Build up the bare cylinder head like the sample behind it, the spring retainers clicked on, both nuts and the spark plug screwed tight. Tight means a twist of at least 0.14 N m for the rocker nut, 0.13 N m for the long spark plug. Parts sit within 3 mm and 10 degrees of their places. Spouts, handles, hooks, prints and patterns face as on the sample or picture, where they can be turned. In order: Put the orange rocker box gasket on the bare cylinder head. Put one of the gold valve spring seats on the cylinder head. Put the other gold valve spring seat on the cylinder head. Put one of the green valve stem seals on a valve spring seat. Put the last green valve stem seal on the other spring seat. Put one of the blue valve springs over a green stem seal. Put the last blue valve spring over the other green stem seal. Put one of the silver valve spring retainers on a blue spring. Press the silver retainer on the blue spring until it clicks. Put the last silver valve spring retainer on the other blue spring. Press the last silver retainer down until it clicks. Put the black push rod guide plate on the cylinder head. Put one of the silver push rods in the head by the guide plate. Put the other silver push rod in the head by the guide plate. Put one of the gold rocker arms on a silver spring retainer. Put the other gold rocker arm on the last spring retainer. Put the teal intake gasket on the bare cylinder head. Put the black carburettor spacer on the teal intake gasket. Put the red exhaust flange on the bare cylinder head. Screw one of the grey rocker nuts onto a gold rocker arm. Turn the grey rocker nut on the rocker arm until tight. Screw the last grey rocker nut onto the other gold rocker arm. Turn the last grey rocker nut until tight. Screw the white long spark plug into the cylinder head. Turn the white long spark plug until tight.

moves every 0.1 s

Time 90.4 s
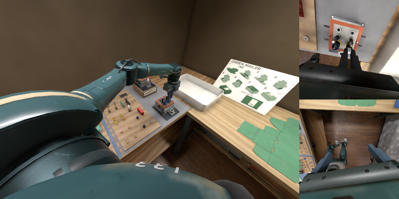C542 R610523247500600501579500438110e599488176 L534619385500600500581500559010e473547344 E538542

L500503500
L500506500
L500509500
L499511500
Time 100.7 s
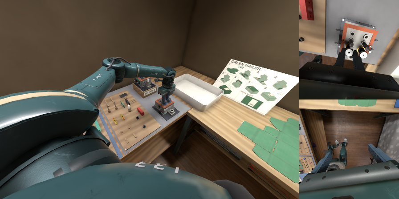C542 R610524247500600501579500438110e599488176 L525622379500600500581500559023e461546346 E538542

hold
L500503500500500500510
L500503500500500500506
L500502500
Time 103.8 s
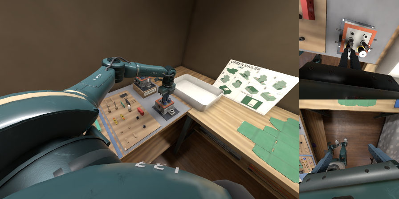C542 R610524248501600501579500438110e599488177 L525620380500600501581500559009e461546347 E538542

L500518500
hold
hold
L500509500
L500501500
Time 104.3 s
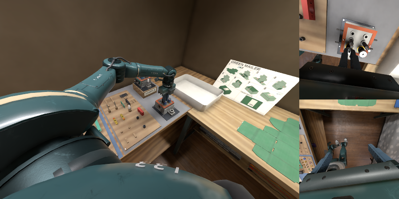C542 R610524248501600501579500438110e599488177 L525620380499600500581501559009e461546347 E538542

L500495500
L500490500
L500481499
L500476500
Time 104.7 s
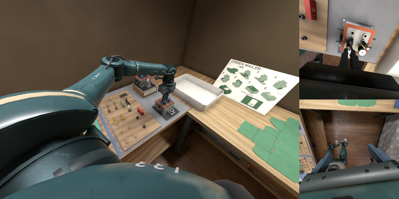C542 R610523247500600501579500438110e599488176 L525617379499600500581501559009e460544346 E538542

L500478500
L500486500
L500493500
hold
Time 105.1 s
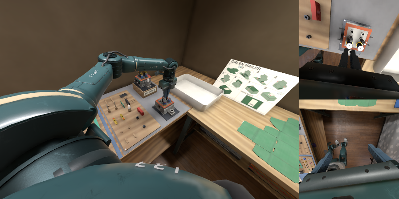C542 R610524247500600501579500438110e599488176 L525610379499600500581501559009e459541346 E538542

hold
hold
L500500499
L498500498 B502499500
L496500498 B504499500
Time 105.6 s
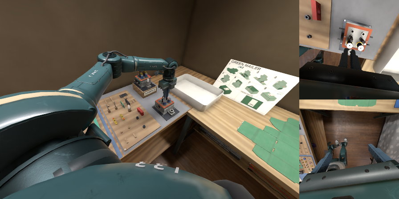C542 R610524247501600501579500438110e599488176 L525609378499600500581501559009e458541346 E538542

L496500497 B506498500
L495501496 B508498500
L492500494 B509498500
L490500493 B511498501
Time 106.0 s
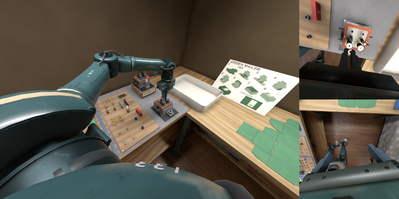C542 R610524247500600501579500438110e599488176 L522609376499600500581501559009e454540346 E538542

L489500492 B512497501
L489501491 B514496500
L489501490 B515496500
L488500490 B516496500
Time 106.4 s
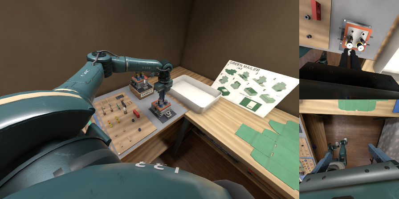C542 R610524247500600501579500438110e598488175 L517609373499600500581501559009e448540346 E538542

L486500490 B516496500
L486500490 B516496500
L487500490e484496498 B516496500
L487501490e485497498 B516496500
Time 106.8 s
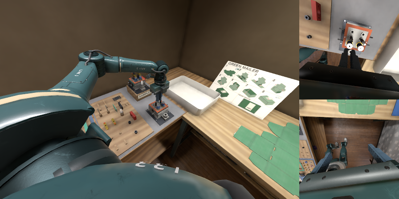C542 R610524247500600501579500438110e598488175 L511610368499600500581501559009e441539345 E538542

L487501490e486498497 B515496500
L488500491e486500497 B514496501
L489499491e488499497 B514496501
L490500492e488500497 B513497500
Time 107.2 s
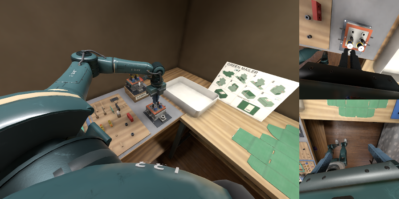C542 R610524247500600501579500438110e599488175 L506610364499600500581501559009e436539344 E538542

L492501493e490500498 B511498500
L493501494e492500498 B509498500
L493500495e493499498 B507498500
L495499496 B505498500
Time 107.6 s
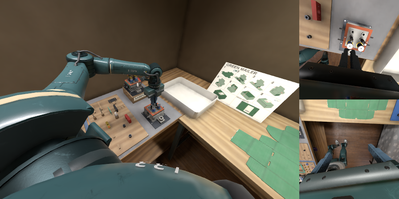C542 R610524247500600501579500438110e599488176 L503610362499600500581501559009e433539343 E538542

B504499500
hold
hold
hold
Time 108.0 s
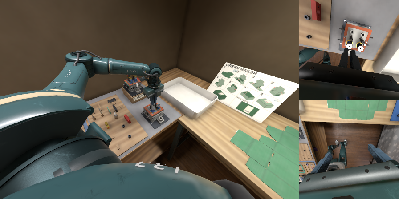C542 R610524247500600501579500438110e599488176 L503610362499600500581501559009e432539343 E538542

hold
hold
hold
L499494500
L496489502500500500540
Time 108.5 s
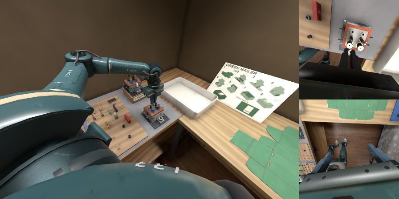C542 R610524247500600501579500438110e599488176 L503608362499600500581501559009e432539343 E538542

L485490508500500500540
L471496514500500500540
L460505520500500500540
L455513522500500500540
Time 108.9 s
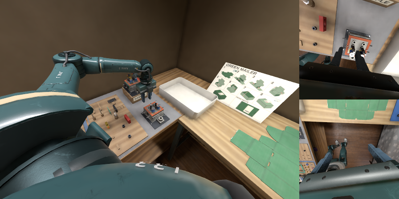C542 R610524247500600501579500438110e599488176 L490608368499600499581501559042e424539340 E538542

L454517523500500500538
L454517524
L453517524
L453516523
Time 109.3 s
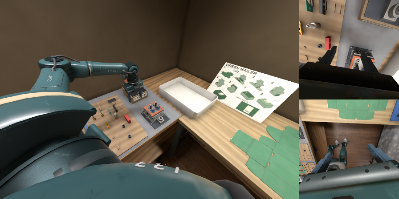C542 R610524247500600501579500438110e599488176 L471615378499600499581501559076e414541335 E538542

L453516523
L453516523
L454517523
L454517523
